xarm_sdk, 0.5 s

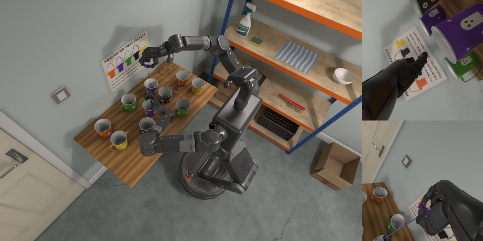R 533 139 1321, 25 18 -95, 78 55 31, 0, tips 18 36 106, 19 54 108, 6 45 62, -10 43 56, -22 42 51. L 565 173 993, 86 50 -12, -50 87 0, 0, tips 64 -96 79, 23 -80 105, 5 -84 111, -14 -78 106, -31 -68 91. Base. Camera -79 730 2143, 26 -45 -85, -80 -60 7
right.set_servo_cartesian([532.7, 139.2, 1321.1, 162.1, 0.1, 125.2])
right.set_gripper_position(0)
right.move_thumb(17.9, 36.0, 106.5)
right.move_index(18.9, 54.0, 108.4)
right.move_middle(6.5, 45.1, 62.4)
right.move_ring(-9.9, 43.1, 56.0)
right.move_little(-22.1, 41.7, 51.0)
left.set_servo_cartesian([564.8, 173.4, 993.2, 180.0, 83.0, -149.9])
left.set_gripper_position(0)
left.move_thumb(63.7, -95.8, 79.4)
left.move_index(23.0, -80.2, 104.7)
left.move_middle(5.1, -84.0, 111.2)
left.move_ring(-13.6, -78.2, 106.1)
left.move_little(-31.3, -68.1, 91.2)
base.move(0.0, 0.0, 0.0)

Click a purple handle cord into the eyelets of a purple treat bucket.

right.set_servo_cartesian([532.5, 139.4, 1337.7, 162.1, 0.1, 125.2])
right.set_gripper_position(2)
right.move_thumb(18.0, 49.0, 98.8)
right.move_index(22.1, 39.1, 97.5)
right.move_middle(6.5, 45.1, 62.3)
right.move_ring(-10.0, 43.3, 55.8)
right.move_little(-21.7, 41.8, 51.0)
left.set_servo_cartesian([564.9, 173.3, 993.1, 180.0, 83.0, -149.9])
left.set_gripper_position(3)
left.move_thumb(64.0, -95.7, 79.4)
left.move_index(22.9, -80.3, 104.9)
left.move_middle(5.1, -84.2, 111.3)
left.move_ring(-13.6, -78.3, 106.1)
left.move_little(-31.3, -68.2, 91.2)
base.move(0.1, -0.1, 0.0)
